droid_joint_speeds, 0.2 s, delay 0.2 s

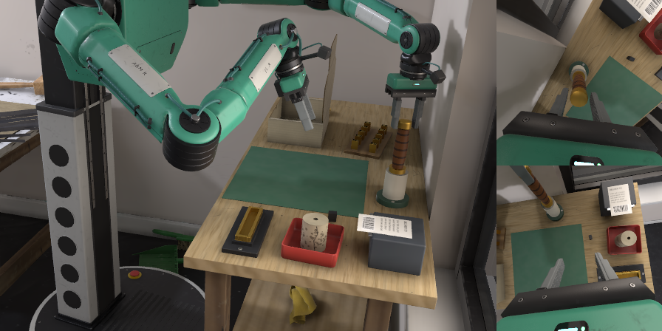R joints 62 20 -67 115 46 -103 -113, 546 -8 236, 40 8 -91, 20 -98 0, 61. L joints 93 18 -104 59 100 -80 161, 753 134 217, -1 -1 -100, -86 -52 1, 43. Torso joints 712. Base. Camera 867 -1295 716, -31 85 -42, 93 36 4

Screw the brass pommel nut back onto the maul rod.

[0.00, 0.00, 0.00, 0.00, 0.00, 0.00, 0.00, 0.44, -0.01, -0.01, 0.00, -0.02, 0.00, -0.01, 0.01, 0.78, 0.000, 0.000, 0.000, 0.00]
